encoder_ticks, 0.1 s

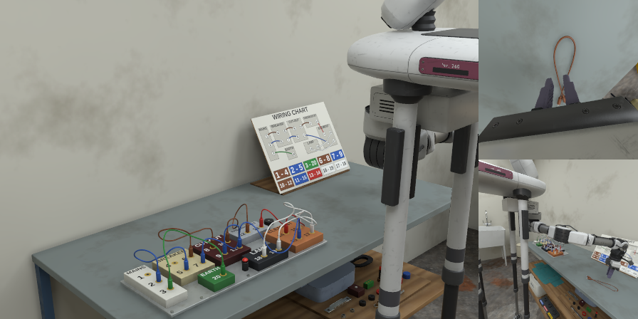R joints 93 90 -97 66 96 -87 29, 553 -536 77, -4 8 -100, -82 -57 -1, 20. Torso joints 667. Base. Camera -550 1242 772, 70 -64 -30, -68 -73 -2
3101,3068,941,2799,3137,1054,2373,20,667,0,0,2048

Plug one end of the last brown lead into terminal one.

3103,3048,933,2807,3122,1070,2393,20,667,0,0,2048
